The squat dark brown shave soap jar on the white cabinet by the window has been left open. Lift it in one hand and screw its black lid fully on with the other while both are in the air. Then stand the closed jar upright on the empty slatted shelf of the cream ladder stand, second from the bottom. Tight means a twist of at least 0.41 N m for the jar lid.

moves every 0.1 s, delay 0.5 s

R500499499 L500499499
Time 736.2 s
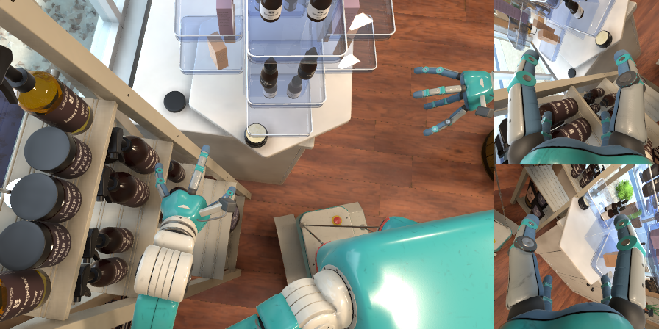C578 R601679326419559500492488599126t500427623i572500623m500572623r428500623e685705313 L475661277509567574594520471126t500573623i573500623m500427623r427500623e457668180

hold
R500497499 L500497499
R500493500e507489500 L500493499e496504508
R500486500e512479499 L500486499e493503514
R500480499e511473498 L500480500e493497515
R501475499e509470499 L501476499e494491515
R501473499e508468500 L501473499e494488515
R500476499e507472499 L500475500e496486511
R500477500e506474499 L500477500e497485508
R500480500e505477498 L500480499e498487506
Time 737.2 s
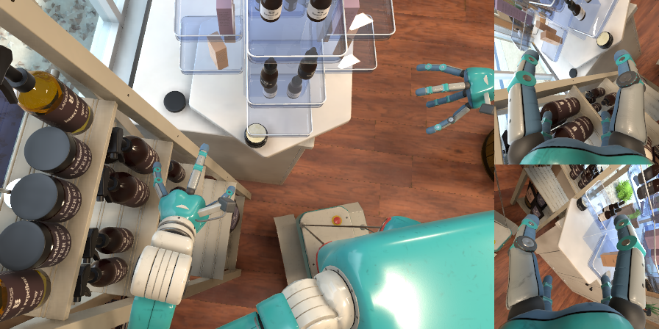C578 R601675326419559501492488599126t500427623i572500623m500572623r428500623e687700313 L474657277509566574594520471126t500573623i573500623m500427623r427500623e455669184

R500479499e504476498 L500479499e498486507
R500479499e505476498 L500479500e498486507
R500478500e505475499 L500478500e498485508
R500479500e504477499 L501480499e499487507
R501480499e504477498 L501480499e499487507
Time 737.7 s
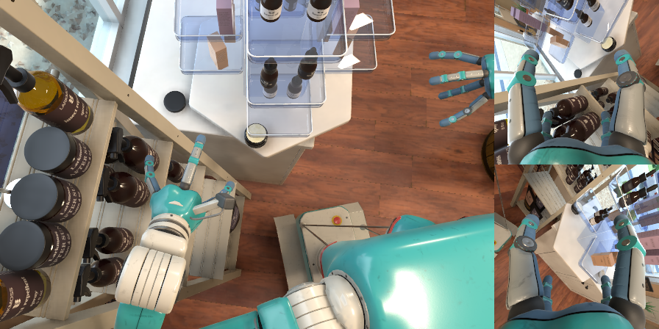C578 R601662326419559501492488599126t500427623i572500623m500572623r428500623e691684313 L475644277508566574594520471126t500573623i573500623m500427623r427500623e452662191

R501479499e505475498 L500479500e498486509
R500481499e506476498 L500481500e499489510
R500486500e506480497 L500487499e500494509
Re505488497 L500493499e500500509
Le500502506
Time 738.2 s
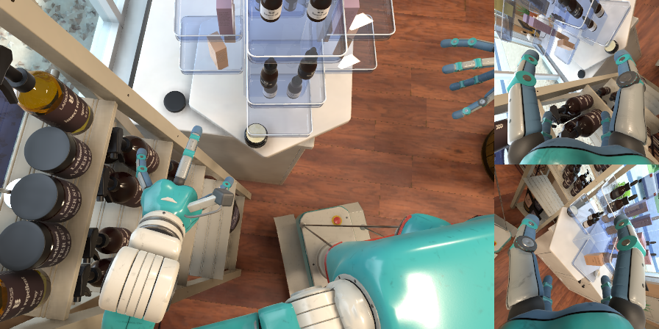C578 R601651326419559501492488599126t500427623i572500623m500572623r428500623e694671312 L475633277508566574594520471126t500573623i573500623m500427623r427500623e451654195

hold
hold
hold
hold
Li503500499r497500499
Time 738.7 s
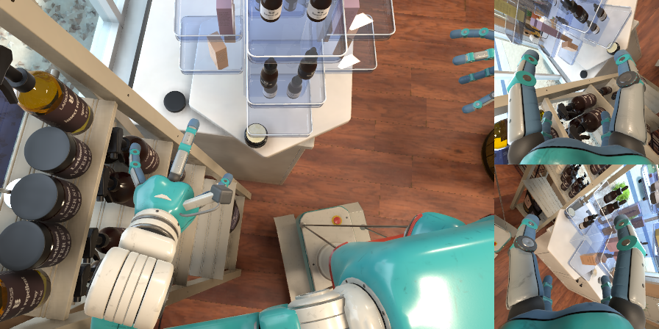C578 R601645326419559501492488599126t500427623i572500623m500572623r428500623e697660311 L475626277508566574594520471126t500573623i573500623m500427623r427500623e451649200

Li510500495r490500495
Li515500492r485500492
Li514500492r486500492
Li511500493r489500493
Li510500492r490500492
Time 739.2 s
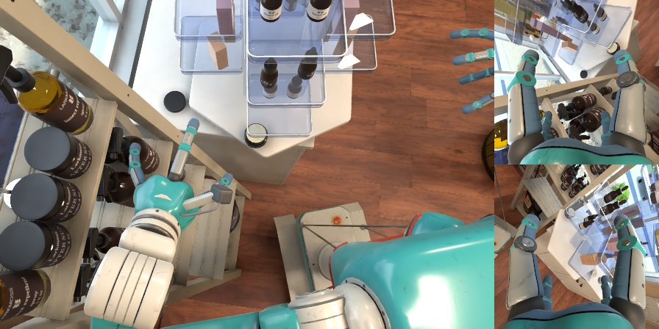C578 R601644326419559501492488599126t500427623i572500623m500572623r428500623e697660311 L475626277508566574594520471126t500573623i573500623m500427623r427500623e451650200

Li508500493r492500493
Li506500495r494500495
Rt500502500i498500500m500498500r502500500 Lt500497500m500503500
R499503497500500502500t500511500i489500500m500489500r511500500 L500508499502500497500t500489500m500511500
R499508495499500505500t500512500i488500500m500488500r512500500 L499519498504501494500t500488500m500512500
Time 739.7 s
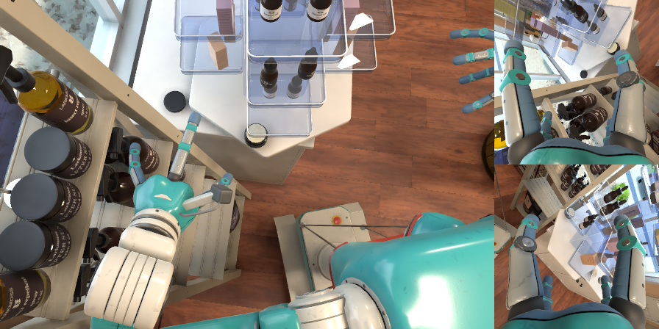C578 R601644326419559501492488599126t500427623i572500623m500572623r428500623e697660311 L475626277508566574594520471126t500573623i589500614m500427623r411500614e451650200

R498514492499500509500t500511499i489500499m500489499r511500499 L499532497505501492500t500489500m500511500
R498518490500500512500t500507499i490500499m500490499r510500499 L500541497506502490500t500492500m500511500
R498522488500500513500t500506500i489500500m500489500r511500500 L502548498505503490500t500494500m500511500
R497524487500500514500t500505500i495500500m500495500r505500500 L503551500504504491500t500495500m500510500
R496525487500500516500t500505500i495500500m500495500r505500500 L505552502502505493500t500495500m500504500
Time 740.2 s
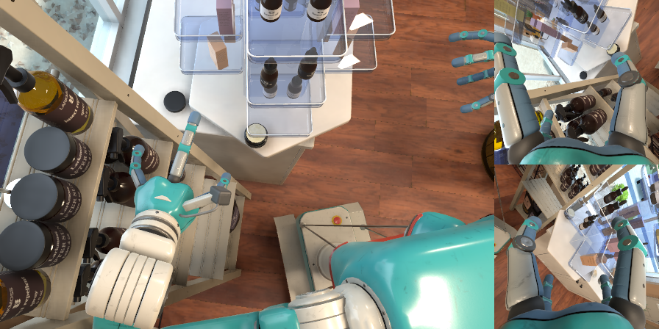C578 R601646325418557500492488599119t500434624i566500624m500566624r434500624e697661310 L475629277510565575594518471119t500566624i597500608m500434624r403500608e451652200

R496526487499499516500t500506500i496500500m500496500r504500500 L508552504500506495500t500494500m500503500
R497526487499499516500t500502501i489500500m500489500r511500500 L510552506498507497500t500497500i499500501m500511499r501500501
R497526487500500515500t500498500i498500500m500498500r502500500 L510550507497507499500t500503500i499500500m500501500r501500500
R496526487500500515500t500502500 L511550508497507500500t500498500i499500500r501500500
R496525487499500516500i503500500m500503500r497500500 L512550508497507500500i500500499m500496500r500500499
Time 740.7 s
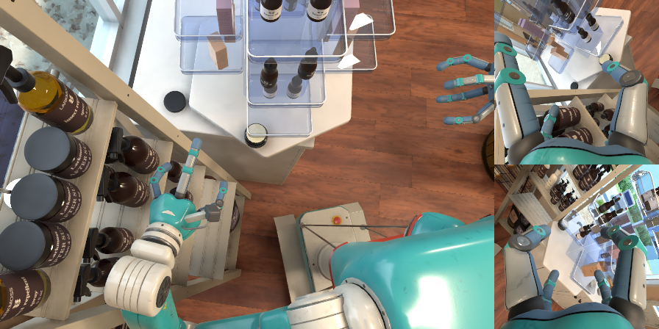C578 R599657319407536501495487599093t500445623i552500623m500552623r448500623e701679298 L476654277526555580594504467092t500554624i597500608m500449623r403500608e466682195

R496526487499500516500t500504500 L513551509497505500500i501500499r499500499
R496526487500500515500 L513550510497503501500i500500501r500500501
R496526488500500515500 L514549511497502501500
R496526488500500516500 L514549511497500501500i500500501r500500501e525514501
R496525488500499515500 L514548512498498502500e528514502
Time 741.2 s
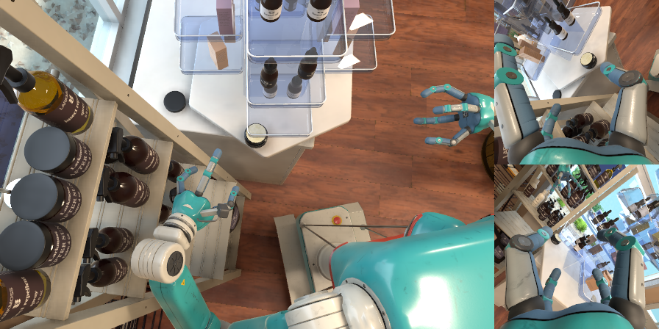C578 R597672313400507500499487599085t500449623i548500623m500548623r452500623e699700274 L482682281538556574589499454085t500551624i595500609m500453623r405500609e483697191

R497523489500499513500 L515547512498497502500e527512502
R497519491500500511500 L513540511498496502500i501500499r499500499e524509502
R498515493500501509500 L510532508499496502500e520507502
R498510495500500506500 L507521505e513504501
R499505497500500503500 L504511503e507502501
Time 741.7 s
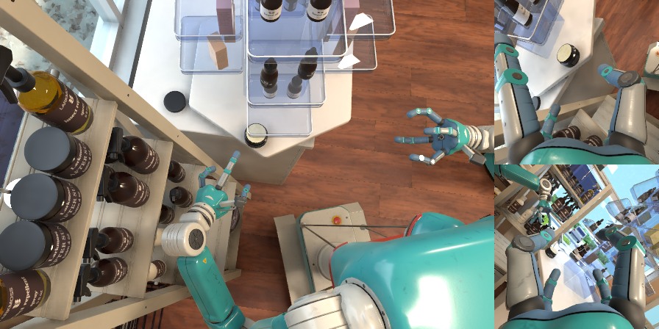C578 R595687306402478501503489599083t500451623i548500623m500548623r452500623e688712249 L489710287540560569587498451084t500548624i596500609m500452623r404500609e496705189

R500502499500500502500 L502504502
L500501501
R500499500 L500499500500499500500
hold
hold
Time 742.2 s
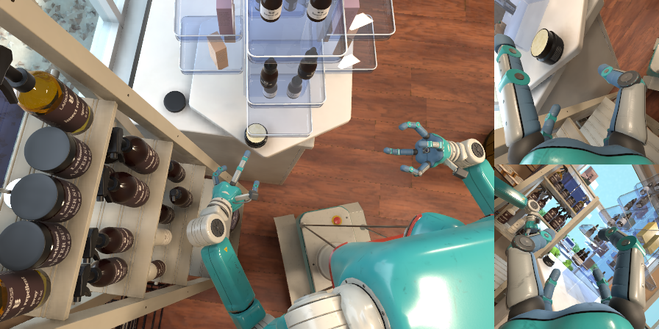C578 R594695301408462501505489599083t500451623i548500623m500548623r452500623e678715238 L495728291535562570590500455084t500548624i595500610m500452623r405500610e508710190

hold
hold
hold
R500498499
L500498499
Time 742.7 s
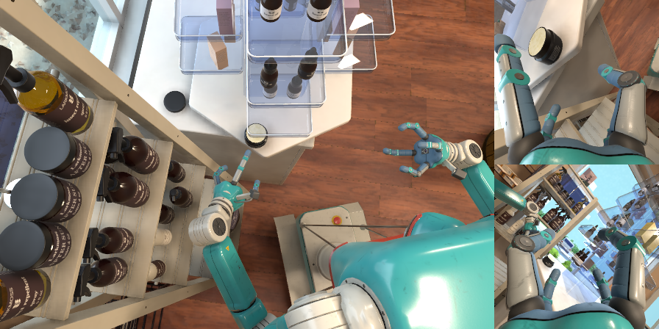C578 R594696301408460501505489599083t500451623i548500623m500548623r452500623e677715238 L495729292534562570590500456084t500548624i595500610m500452623r405500610e509710191

hold
hold
hold
L501498510500503501500
L503497522499507501500
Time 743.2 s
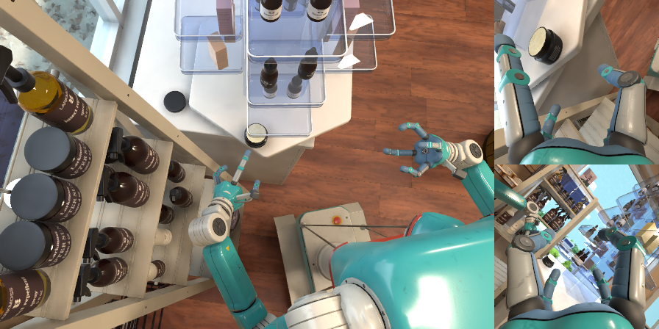C578 R594695301408461501505489599083t500451623i548500623m500548623r452500623e677715238 L495729292534562570590500456084t500548624i595500610m500452623r405500610e509710191

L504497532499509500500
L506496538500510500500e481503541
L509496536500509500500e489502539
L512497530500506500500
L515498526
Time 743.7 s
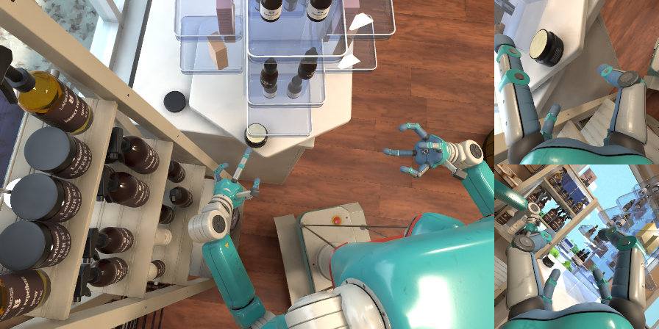C578 R594695301408461501505489599083t500451623i548500623m500548623r452500623e677715238 L496729295536563569588501453084t500548624i595500610m500452623r405500610e508710192

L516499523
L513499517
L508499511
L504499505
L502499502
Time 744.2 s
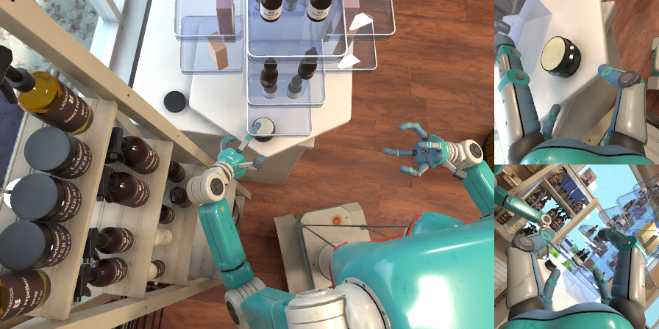C578 R594695301408461501505489599083t500451623i548500623m500548623r452500623e677715237 L501728313546563563581500441084t500548624i595500610m500452623r405500610e500711211

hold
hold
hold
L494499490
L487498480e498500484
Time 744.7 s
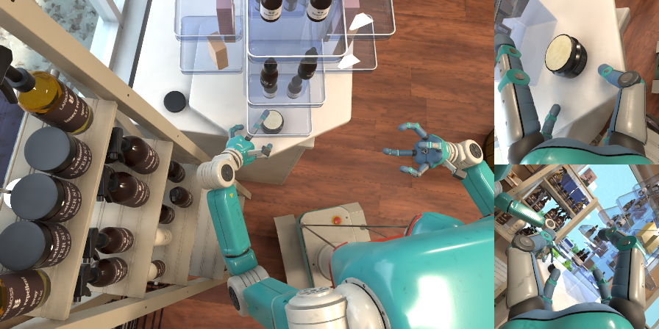C578 R594695301408461501505489599083t500451623i548500623m500548623r452500623e677715238 L506728320546563563581500441084t500548624i595500610m500452623r405500610e501711218

L482498471502499501500e500500474
L482499466505498502500e504499464
L487499464509496504500e514499456
L492499465513494506500e525499453
L495500469513493506500e528498458
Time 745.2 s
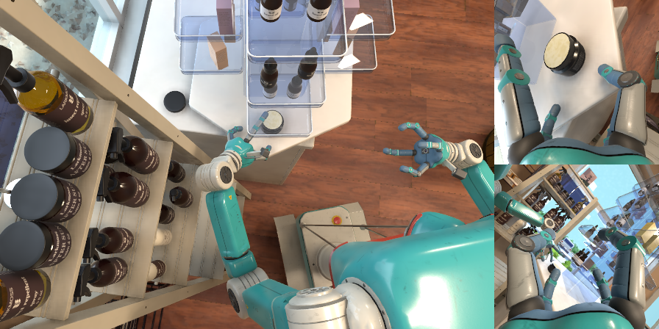C578 R594695301408461501505490599083t500451623i548500623m500548623r452500623e677715238 L504728317545563563581500441084t500548624i595500610m500452623r405500610e501711217

L496500474510494505500e525497467
L497499482507496504500
L498499490505498503500
L499499495
R500499500
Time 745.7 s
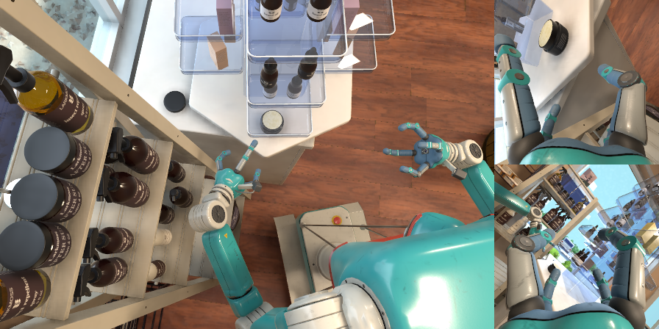C578 R594695301408461501505489599083t500451623i548500623m500548623r452500623e677715238 L497727299536555575584515448084t500548624i595500610m500452623r405500610e506711197

hold
hold
hold
hold
Lt500490503i492500506m500504502r508500506
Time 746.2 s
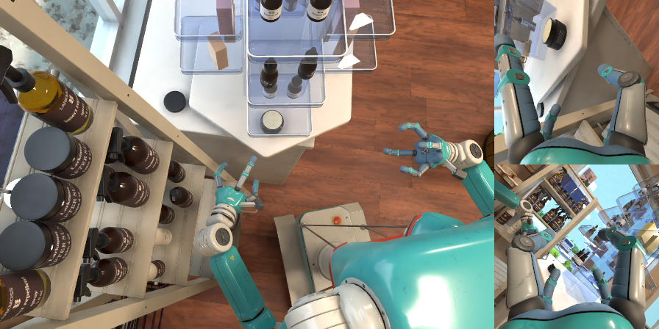C578 R594695301408461501505489599083t500451623i548500623m500548623r452500623e677715238 L495727292529549582586524455084t500548624i595500610m500452623r405500610e515709186

Lt500470504i469500518m500514506r531500518
Lt500451499i447500522m500521507r553500522
Lt500441487i443500515m500526506r557500515
Lt500453482i454500506r546500506
Li470500500m500513500r530500500
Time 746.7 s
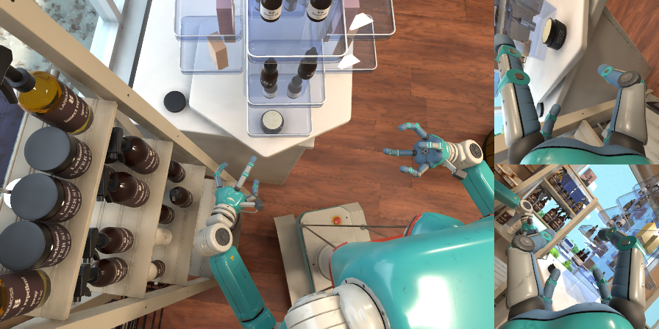C578 R594695301408461501505489599083t500451623i548500623m500548623r452500623e677715238 L495727292530549582586524455083t500548624i595500610m500452623r405500610e515709186

Lt500491493i484500498m500507499r516500498
Lt500497498
L501499500m500503500
L504497502503500502500t500496497i500500499r500500499
L508494505506501504500i501500500r499500500
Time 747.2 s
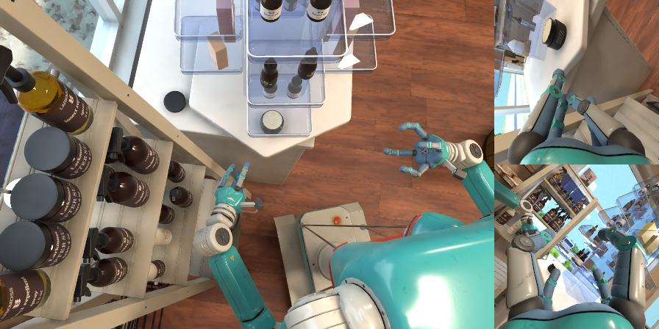C578 R594695301408461501505489599083t500451623i548500623m500548623r452500623e677715238 L495727292530549582586524455000t500483616i530500632m500475632r471500632e515709186

L512492508509502505500t500494495i501500500m500505499r499500500e506499496
L515490510512502507500i501500500r499500500e503497493
L517488511514502508500i501500500m500505499r499500500e496495490
L518487512515502508500i505500501m500504499r495500501e468486483
L518488513515502509500m500507498e440476484
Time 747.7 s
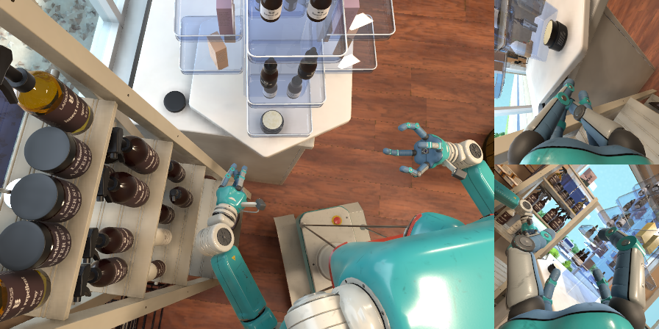C578 R594695301408461501505489599083t500451623i548500623m500548623r452500623e677715238 L496727293529547583585527455000t500481614i513500630m500474632r487500630e515709186

L517489512514502509500t500496496e433472494
L517489512514502508500e444477507
L518488513515502508500m500507498e459485516
L518489519513501507500t500499498m500505499e481499522
L517491526510501506500e498511527
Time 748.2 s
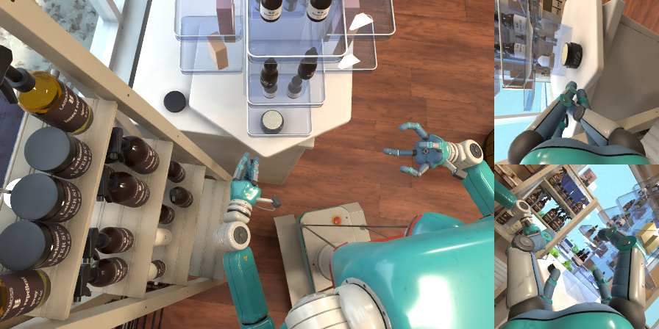C578 R594695301408460501505489599083t500451623i548500623m500548623r452500623e677715238 L505721300527530592578549461000t500480614i509500629m500474632r491500629e511706181

L516494531506501503500t500498498m500504499e508517529
L513497533503501501500t500496496e514519531
L511499534t500497497e514517532
L510500534t500496497e512514533
L509500531t500497498e510511530
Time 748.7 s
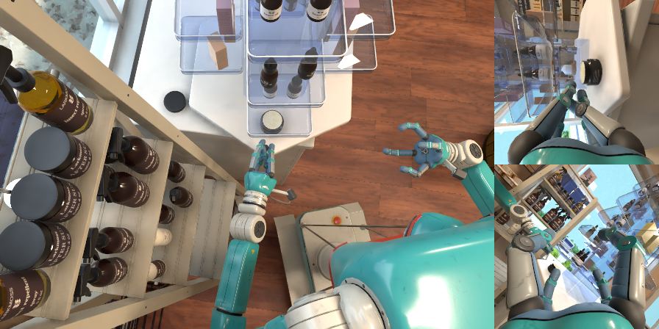C578 R594695301408461501505489599083t500451623i548500623m500548623r452500623e677715238 L515715308527510596568568474000t500481614i510500629m500477631r490500629e486698185

L507500526t500497497
L505499518t500498498
L503499511
L501501505
L501503502t500497497
